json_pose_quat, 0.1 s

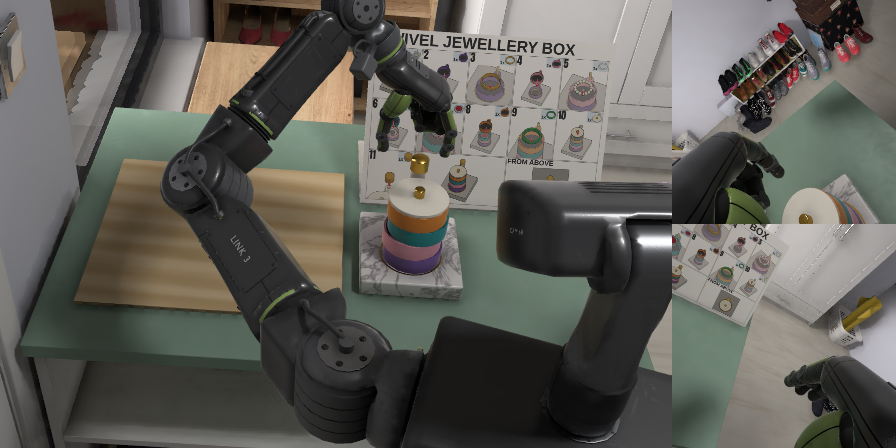R 381 -142 321, 0 0 -100, 100 0 0, 96, tips 15 -12 123, 21 106 124, 4 106 125, -13 107 122, -28 104 102. L 482 249 265, 1 1 -100, -25 97 1, 47, tips 15 -4 125, 15 -89 125, 6 -43 74, -10 -40 66, -21 -39 59. Base. Camera -504 105 951, 74 19 -65, 30 -95 7
{"right": {"position": [0.381, -0.142, 0.321], "rotation": [0.001, -0.707, -0.707, 0.001], "gripper": 0.096, "thumb": [0.015, -0.012, 0.123], "index": [0.021, 0.106, 0.124], "middle": [0.004, 0.106, 0.125], "ring": [-0.013, 0.107, 0.122], "little": [-0.028, 0.104, 0.102]}, "left": {"position": [0.482, 0.249, 0.265], "rotation": [0.006, -0.124, 0.992, 0.005], "gripper": 0.047, "thumb": [0.015, -0.004, 0.125], "index": [0.015, -0.089, 0.125], "middle": [0.006, -0.043, 0.074], "ring": [-0.010, -0.040, 0.066], "little": [-0.021, -0.039, 0.059]}, "base": [0.000, 0.000, 0.000]}

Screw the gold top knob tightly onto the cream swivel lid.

{"right": {"rotation": [0.000, -0.707, -0.707, 0.000]}, "left": {"position": [0.456, 0.248, 0.266], "rotation": [0.002, -0.124, 0.992, 0.003], "gripper": 0.046, "index": [0.015, -0.090, 0.125], "middle": [0.006, -0.043, 0.073]}}
